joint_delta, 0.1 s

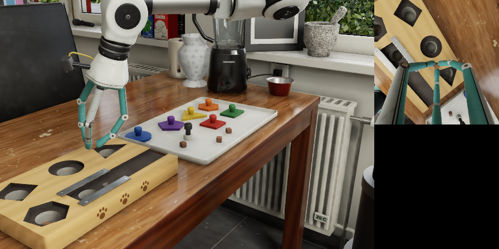R joints 56 16 -71 78 -134 75 -62, 597 67 89, 30 12 -95, 49 -87 4, 11, tips 0 -11 199, 8 5 199, -13 8 199. Torso joints 464. Base. Camera -46 581 430, 56 -75 -35, -80 -60 0

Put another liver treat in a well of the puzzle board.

R514409495403502477470489t499511496i491495497m513488494 B500500500
